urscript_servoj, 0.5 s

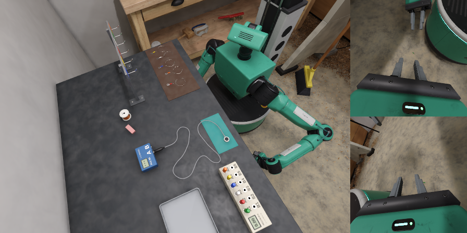R joints 34 5 -72 99 -113 57 -6, 331 248 225, -29 77 -57, 89 0 -45, 34. L joints 128 126 -132 120 -73 81 -80, 310 457 311, 17 -64 -75, -98 -20 -5, 30. Torso joints 43. Camera 767 574 1560, -15 -46 -88, -86 50 -11
servoj([0.5928, 0.0852, -1.2533, 1.7240, -1.9737, 1.0008, -0.1038]) # right
rq_move(175) # right
servoj([2.2368, 2.1935, -2.2983, 2.0995, -1.2692, 1.4220, -1.3926]) # left
rq_move(185) # left
set_torso([0.043])

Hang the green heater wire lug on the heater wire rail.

servoj([0.5978, 0.0203, -1.3301, 1.4591, -1.8565, 0.9190, -0.5854]) # right
